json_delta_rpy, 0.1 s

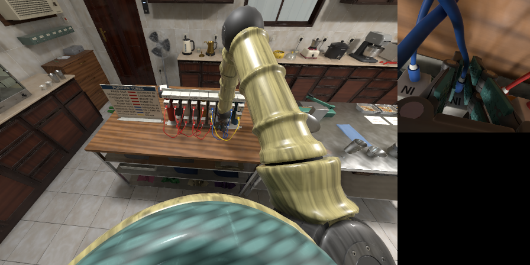R 783 -398 74, 35 -14 -93, 37 93 0, 13. Base. Head -17 48. Camera 126 -24 827, 64 -20 -74, -29 -96 0

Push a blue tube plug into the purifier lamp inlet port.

{"arm": {"grip": 0.27}}
